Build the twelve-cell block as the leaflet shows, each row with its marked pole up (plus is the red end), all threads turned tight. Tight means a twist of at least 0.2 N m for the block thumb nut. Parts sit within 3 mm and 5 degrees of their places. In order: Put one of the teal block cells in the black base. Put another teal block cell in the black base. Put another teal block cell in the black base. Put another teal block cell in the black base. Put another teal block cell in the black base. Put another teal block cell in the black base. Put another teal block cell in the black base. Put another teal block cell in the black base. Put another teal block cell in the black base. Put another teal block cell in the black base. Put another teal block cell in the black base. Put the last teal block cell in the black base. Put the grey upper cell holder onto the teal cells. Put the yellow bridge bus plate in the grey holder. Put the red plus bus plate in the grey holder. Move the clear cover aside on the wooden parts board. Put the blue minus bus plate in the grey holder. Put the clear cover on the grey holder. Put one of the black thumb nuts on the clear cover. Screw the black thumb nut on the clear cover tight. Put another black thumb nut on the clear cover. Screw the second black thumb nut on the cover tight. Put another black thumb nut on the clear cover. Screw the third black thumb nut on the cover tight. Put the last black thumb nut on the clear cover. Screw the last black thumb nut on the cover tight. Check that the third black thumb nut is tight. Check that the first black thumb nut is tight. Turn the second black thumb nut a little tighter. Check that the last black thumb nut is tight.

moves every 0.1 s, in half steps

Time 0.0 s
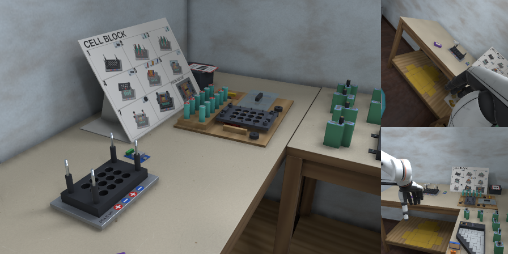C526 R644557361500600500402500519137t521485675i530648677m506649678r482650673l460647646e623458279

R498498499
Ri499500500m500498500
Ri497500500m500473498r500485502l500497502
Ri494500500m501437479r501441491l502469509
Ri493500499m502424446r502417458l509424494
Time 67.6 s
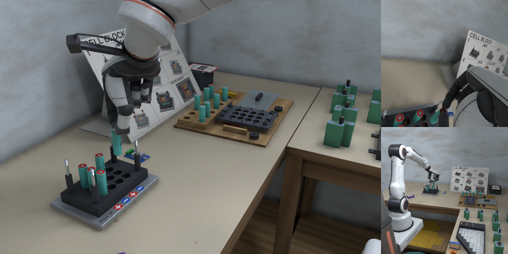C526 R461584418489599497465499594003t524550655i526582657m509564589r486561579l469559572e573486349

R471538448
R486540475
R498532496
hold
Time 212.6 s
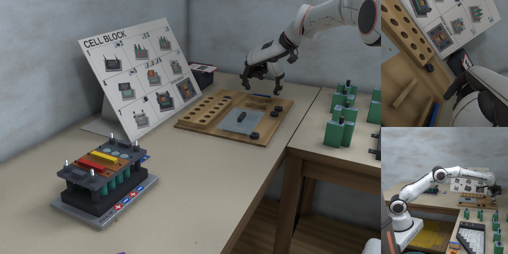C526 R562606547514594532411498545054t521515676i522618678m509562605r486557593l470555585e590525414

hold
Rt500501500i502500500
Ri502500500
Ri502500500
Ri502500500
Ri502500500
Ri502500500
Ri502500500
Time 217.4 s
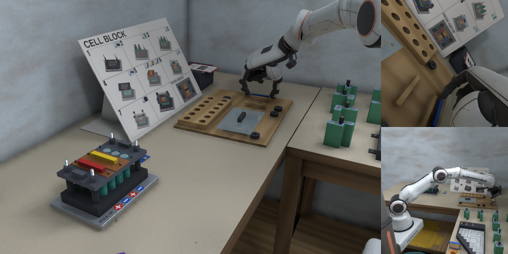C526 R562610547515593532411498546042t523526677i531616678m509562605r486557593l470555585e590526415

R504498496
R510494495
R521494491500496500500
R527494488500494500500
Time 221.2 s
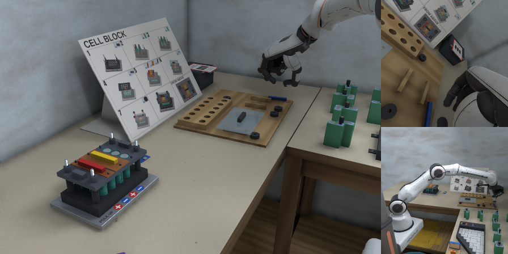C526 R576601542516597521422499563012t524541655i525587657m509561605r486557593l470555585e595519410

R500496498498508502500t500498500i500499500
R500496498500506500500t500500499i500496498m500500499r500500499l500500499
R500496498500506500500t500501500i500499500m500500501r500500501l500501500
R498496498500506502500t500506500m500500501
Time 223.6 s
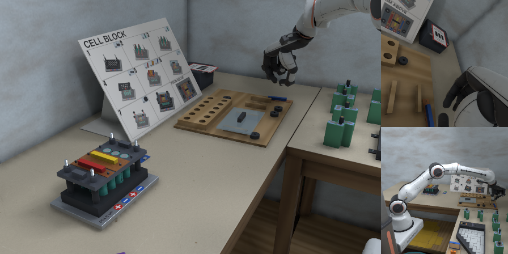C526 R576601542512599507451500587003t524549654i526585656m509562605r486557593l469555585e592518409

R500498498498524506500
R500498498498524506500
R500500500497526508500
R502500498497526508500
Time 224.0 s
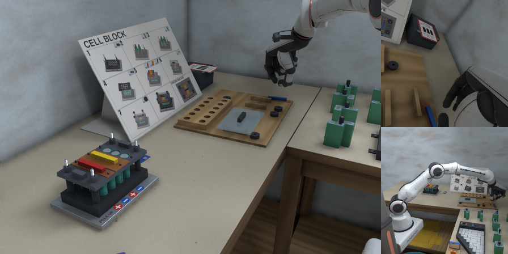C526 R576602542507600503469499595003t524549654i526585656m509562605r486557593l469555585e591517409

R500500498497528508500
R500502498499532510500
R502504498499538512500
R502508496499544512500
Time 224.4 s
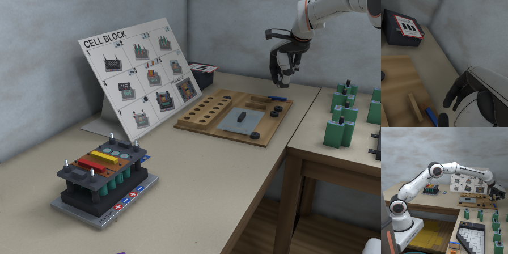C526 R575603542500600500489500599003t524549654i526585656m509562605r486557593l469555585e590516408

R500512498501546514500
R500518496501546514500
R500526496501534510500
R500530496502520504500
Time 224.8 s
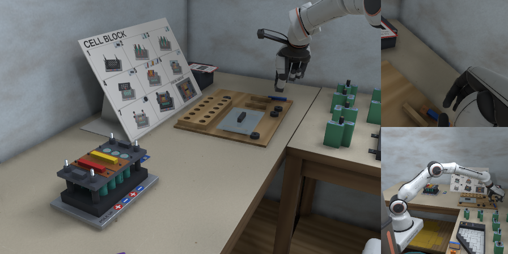C526 R575607542489599502525500597003t524549654i526585656m509562605r486557593l469555585e588516407

R500520498502510502500
hold
R500496498
hold
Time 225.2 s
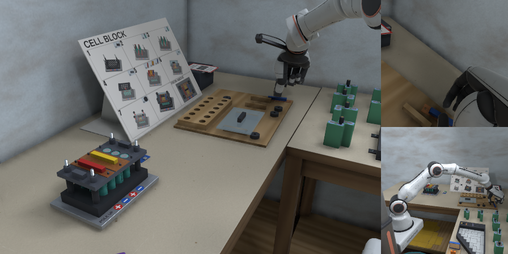C526 R575610542488599504529500596003t524549654i526585656m509562606r486557593l469555585e587516408

hold
R500504496
R500512496
R502516496500502498500
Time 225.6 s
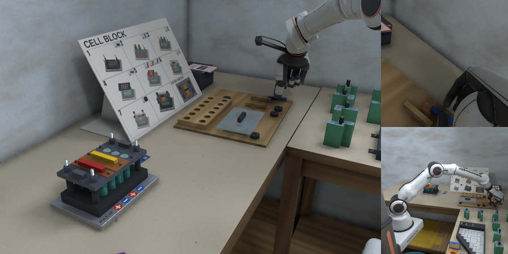C526 R575612542488599504529500596003t524549654i526585656m509562606r486557593l469555585e587517408

R502514496
hold
hold
R500498498
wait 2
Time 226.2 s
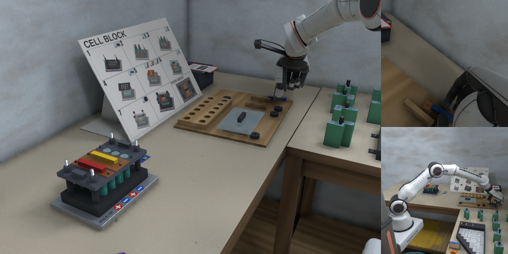C526 R575614542489599504530500595003t524549654i526585656m509562606r486557593l469555585e587517408

hold
Rt500505500i500495500
hold
Ri500495500
Rt500503500i500495500
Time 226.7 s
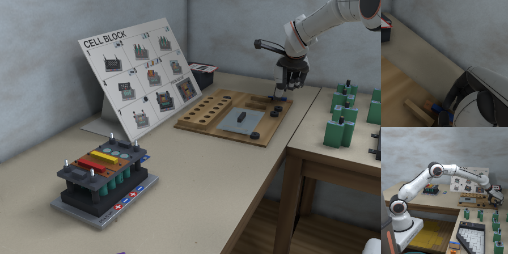C526 R575614542489599504530500595000t524553655i526581657m509562605r486557593l469555585e587517408

Rt500499499i500499499
Rt501502498i501497498m500500498r500500498l501501498
Rt501504497i501495497m500499495r500500496l501501496
Rt501505498r500500496
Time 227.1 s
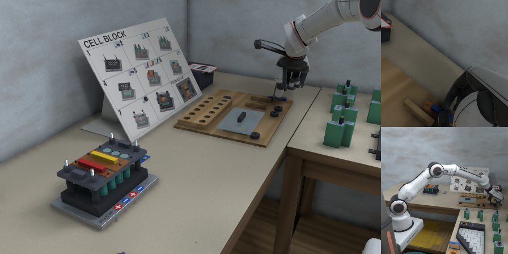C526 R575614542489599504530500595000t524552654i526580657m509561603r486557591l470556583e587517408

Rt501506498m500500495r500500496l501501496
Rm500500495r500500496l501501496
Ri501494497r500501496
Rm500500496r500501496l500501497
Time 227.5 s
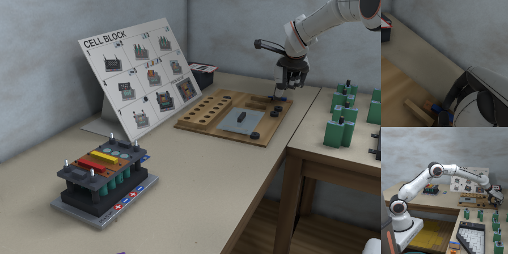C526 R575614542489599504530500595000t525552654i526580657m509561596r486557586l470557577e587517408

Rm500500496r500501496l500501497
R500488498
R500470498m500501496r500501497l500501497
R493456489
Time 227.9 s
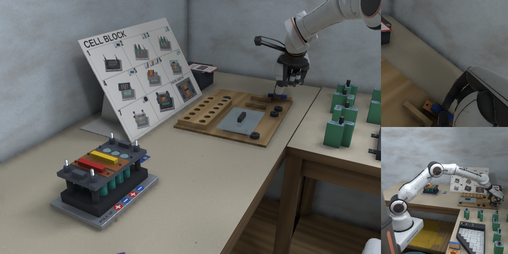C526 R575611542489599504530500595000t525552655i526580657m509562591r486558581l469559574e587516408

R478452472m500502498r499502498l500501498
R459460453500502500500m500502498
R440468436498504500500
R429476423498504500500r500502499
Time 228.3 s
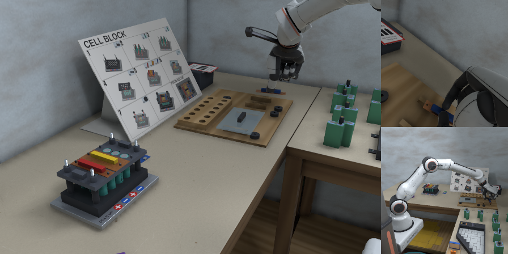C526 R565603531489599504532500595000t525552655i526580657m509564589r486560580l469559573e584508400

R426480417
R426484417498504500500
R423484419498504500500
R425484419498504500500
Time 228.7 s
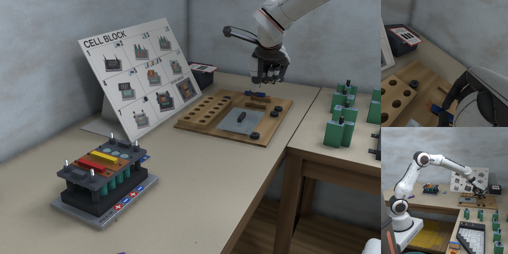C526 R550600515489599505534499594000t525552655i526580657m509564589r486561580l469559572e579499387

R425486417
R425486417498502500500
R423484417498504500500
R423484419496504500500
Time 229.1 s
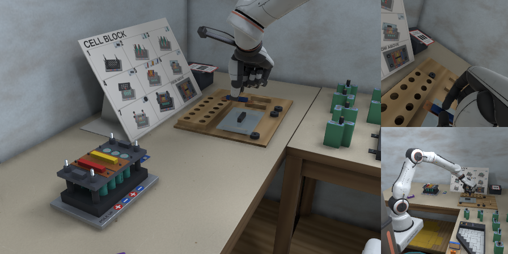C526 R534597498489599506537499593000t525552655i526580657m509564589r486561580l469559572e576493376

R425486419496504500500
R425486419
R425486419498502502500
R425486419498504502500
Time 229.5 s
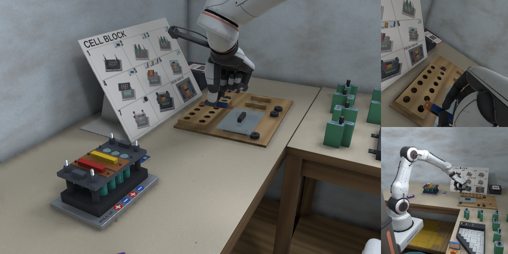C526 R516594478489599506540499592000t525552655i526580657m509564589r486561580l469559572e573490367

R425486419498504500500
R423486419496504500500
R425484419
R425484419498502500500
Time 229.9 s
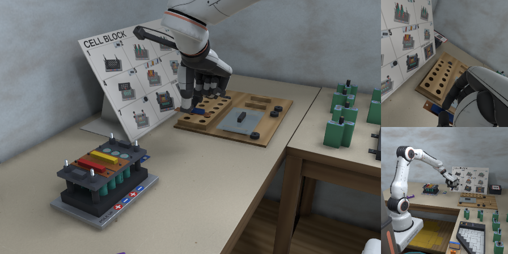C526 R500590460490599506543499590000t525552655i526580657m509564589r486561580l469559572e569489361

R425484419498504500500
R423486419
R423486419498502502500
R425486419498504502500
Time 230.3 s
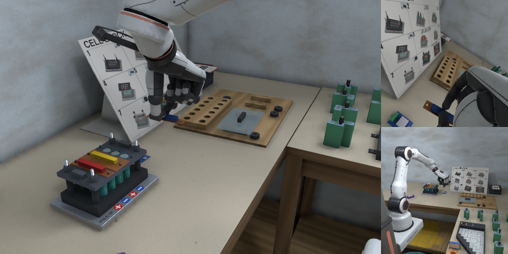C526 R485588445490599506545499589000t525552655i526580657m509564589r486561580l469559572e564490357

R425486419
R425488419496504500500
R425490419
R431502425498502502500
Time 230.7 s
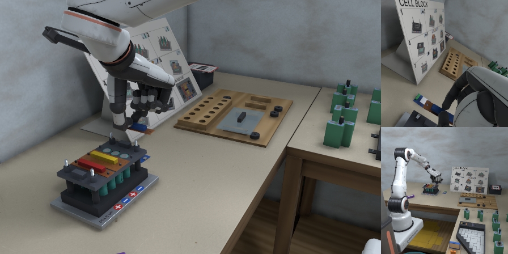C526 R467585425490599506548499588000t525552655i526580657m509564589r486561580l469559572e556493354

R442516438498502502500
R463528459
R483534481
R496528496498500502500
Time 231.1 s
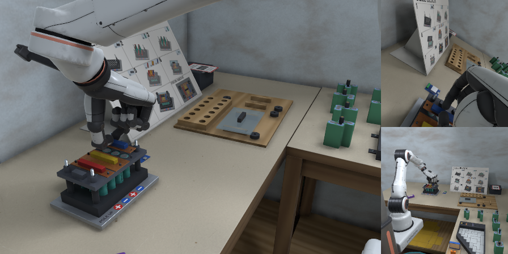C526 R460591418491599506549499587000t525552655i526580657m509564589r486561580l469559572e549496353

R502512500
hold
hold
hold
hold
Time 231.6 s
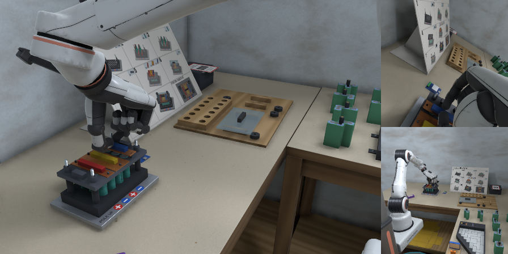C526 R460593418490599505549500587000t525552655i526580657m509564589r486561580l469559572e548497353

R504500502
hold
hold
R502498500
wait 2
R502502500
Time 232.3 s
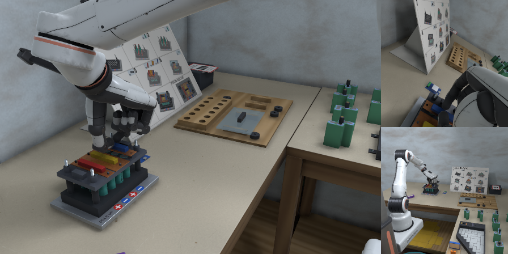C526 R460593418490599505549500587000t525552655i526580657m509564589r486561580l469559572e548497353

R502506500500502500500
R502506500
R502502500
R502504500
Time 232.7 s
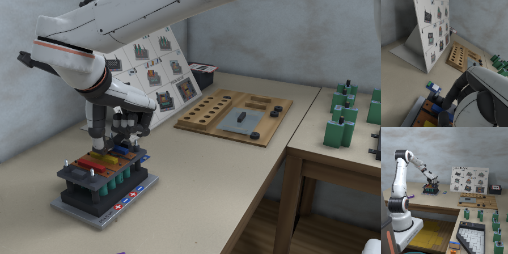C526 R460594418490599505550500587000t525552655i526580657m509564589r486561580l469559572e548497354

R502508500
R502506500
hold
R502498500
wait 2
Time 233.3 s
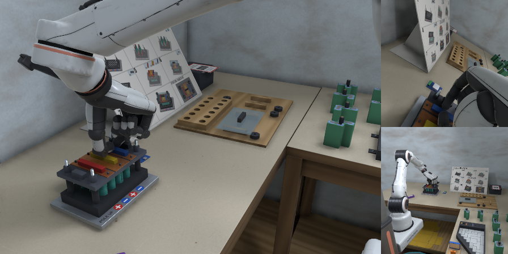C526 R460595418490599505550500587000t525552655i526580657m509564589r486561580l469559572e547497354

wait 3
Rt500504498i500497498
Rt500501500i500499500
Rt500499500i500501500
Rt500498500i500502500
Rt500497500i500503500
Ri499504500m500498507r500500504l500499502
Rm500499508r500499506l501497507
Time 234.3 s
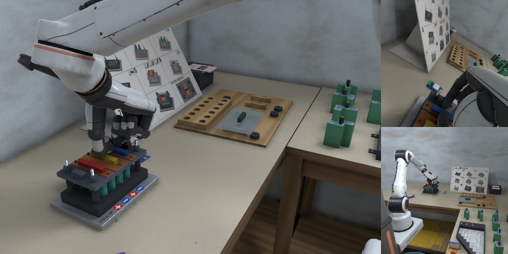C526 R460595418490599505550500587002t524550655i526582657m509564589r486561580l469559572e547497354

Rm500500508
Rm500499504l501499505
Ri500501500m500500503r500499502
Rm500499502r500499502
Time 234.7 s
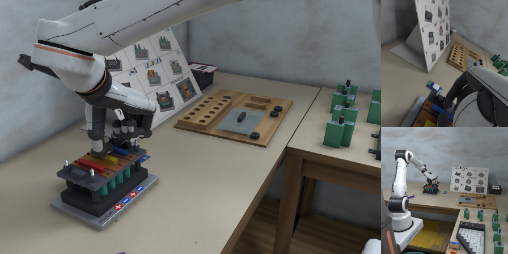C526 R460595418490599505550500587003t524549655i525584656m509562599r486560586l469556580e547497354

Rr500499502
R504492500r500499502
R506476502498498502500
R517466513494492504500m499500502r500499502l501499502
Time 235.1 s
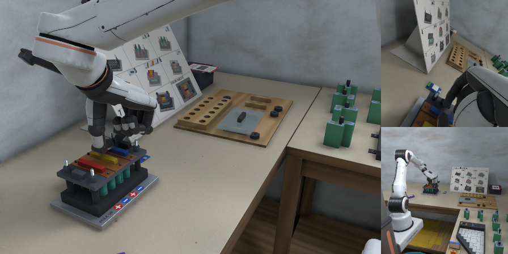C526 R460592419489599504549502587003t524549655i525585656m509561600r486558589l469557580e548497354

R538468535492478505500m499500503r500500503l500500502
R558480556490466505500m500500503r500500503l500500502
R575492569490456503500i500499500m500500503r500500503l500500502
R583502578492450503500i500499500m500501503r500499502
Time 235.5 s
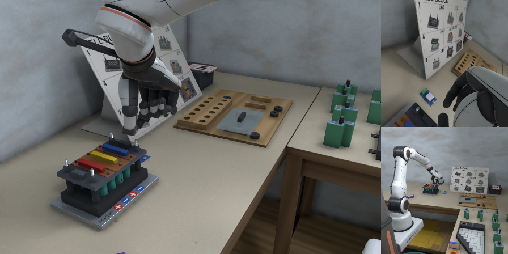C526 R473590431487599493523510597003t524549655i525585657m509561604r486558593l469556583e563490355

R585506580492450503500l501499502
R583508578494452502500
R575506571496456502500
R570506565498458502500
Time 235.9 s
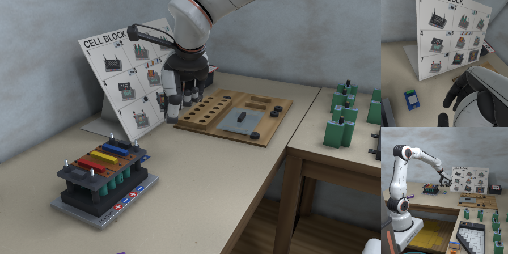C526 R488591445490598484491515598003t524549655i525585657m509562605r486557593l470555585e574487357

R568506563500462500500
R564506559500464500500
R562506556500464500500
R562508556502464502500
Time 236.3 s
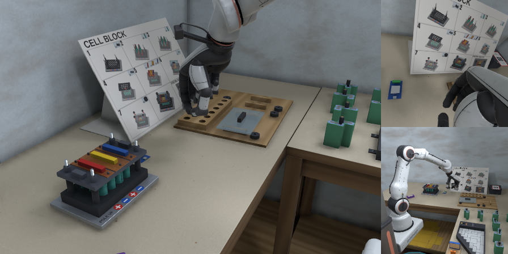C526 R504593459496598480460517590003t524549655i525585657m509562605r486557594l470555585e577488362

R560506556504464502500
R562506556504464502500
R566508557504462502500
R568508559506462504500
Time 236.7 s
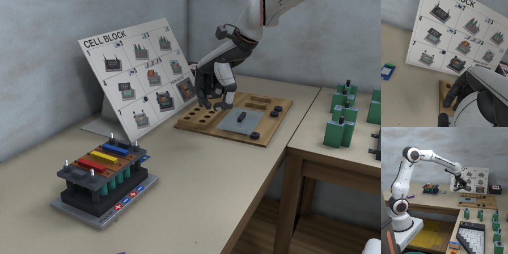C526 R517595472499598482436514575003t524549655i525585657m509562605r486557593l470555585e580490371

R568508561508460507500
R570510563508458507500
R572518561507460509500
R572528561507460511500
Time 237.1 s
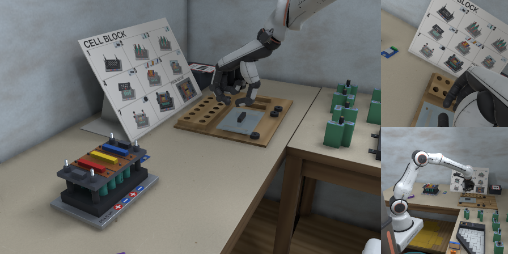C526 R532598486498599487415506552003t524549655i525585657m509562605r486557593l470555585e583496384

R553536544505470510500
R529538522503486508500
R510524505
R504508498502500500500
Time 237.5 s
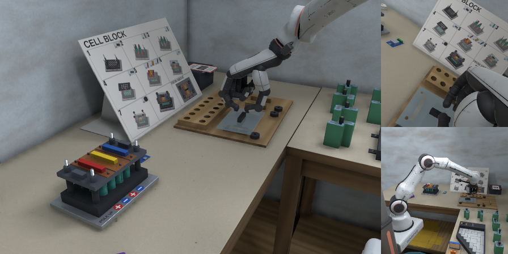C526 R538605491494599488410500543003t524549655i525585657m509562605r486557594l470555585e587503394

hold
hold
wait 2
R498498496
R498496496
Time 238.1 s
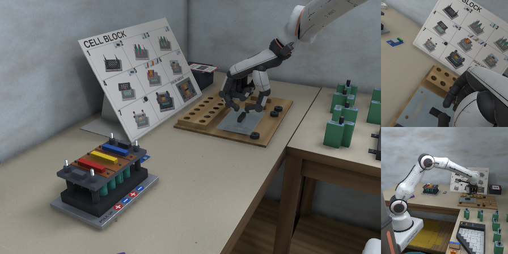C526 R538605491495599489410500543003t524549655i525585657m509562605r486557594l470555585e587502393

R498496496
hold
hold
hold
R500506498500498500500
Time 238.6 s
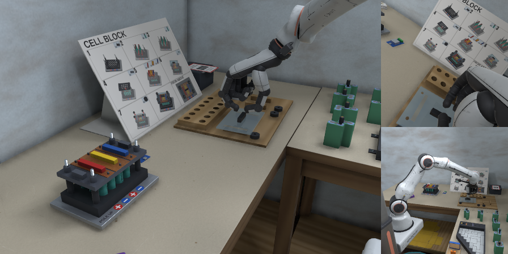C526 R538605491495599489410500543003t524549655i525585657m509562605r486557594l470555585e586502393

R498514498500496500500
R498518496500496500500
R498514496502496500500
R500508498
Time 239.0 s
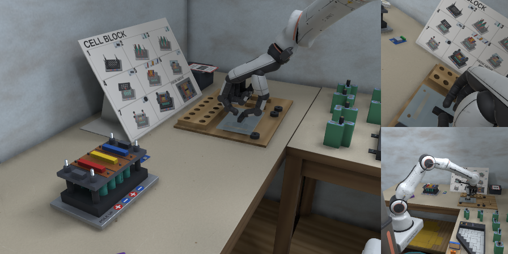C526 R537608490495599489409500541003t524549655i525585657m509562605r486557594l470555585e586503395

hold
hold
hold
Rt500505500i500495500
hold
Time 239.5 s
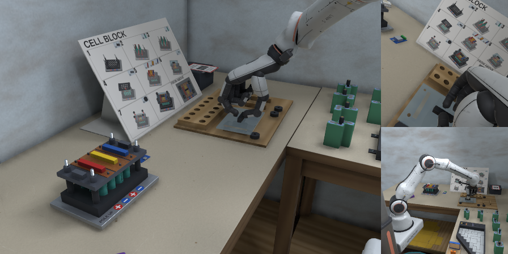C526 R537609491495599489409500540000t524551655i525583657m509562605r486557593l470555585e586504395

Ri501495500
Rt500498500i501495500
Rt500500499i500498499
Rt500504497i500497497m500500498r500500498l500501498
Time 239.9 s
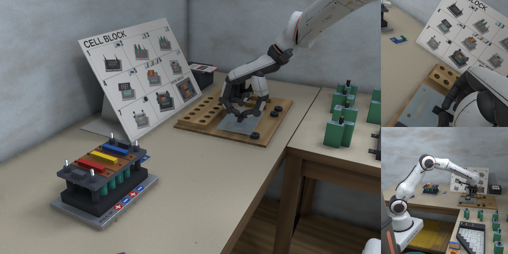C526 R537609491495599489409500540000t524551655i526579657m509562605r486557593l470555585e586503395

Rt501508496i501495496m500500495r500500496l501500496
Rr500500496l501501496
Rt501508497i501494497m500500495r500500496l501501496
Rm500500496r500500496l501501496
